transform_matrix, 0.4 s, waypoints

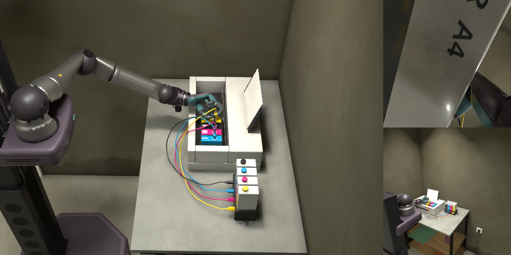R 678 244 158, 57 -79 -20, 82 53 22, 1, tips 17 34 106, 22 56 108, 6 45 62, -10 44 56, -22 42 51. Base. Camera 563 -1030 1448, 1 69 -73, 100 -1 0
matrix: 0.068 0.816 0.574 0.678 0.291 0.534 -0.794 0.244 -0.954 0.222 -0.201 0.158; gripper: 0.001; thumb: 0.017 0.034 0.106; index: 0.022 0.056 0.108; middle: 0.006 0.045 0.062; ring: -0.010 0.044 0.056; little: -0.022 0.042 0.051
base: 0.000 0.000 0.000

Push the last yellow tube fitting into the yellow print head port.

matrix: 0.069 0.816 0.574 0.678 0.292 0.534 -0.793 0.243 -0.954 0.222 -0.201 0.156; gripper: 0.000; thumb: 0.019 0.044 0.101; index: 0.021 0.045 0.101; ring: -0.011 0.043 0.055; little: -0.022 0.042 0.050
